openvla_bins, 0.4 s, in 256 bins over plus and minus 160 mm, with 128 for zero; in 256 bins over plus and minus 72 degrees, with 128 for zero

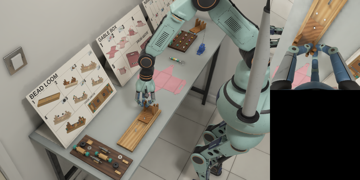R 44 67 1348, -4 81 58, -88 -30 36, 3, tips 0 -14 146, 6 5 145, -7 4 145. Base. Camera 1070, 0 -71 -71

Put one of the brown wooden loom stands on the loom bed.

128 128 125 134 129 125 6 128 128 128 128 128 128 128 128 128 128 128 128
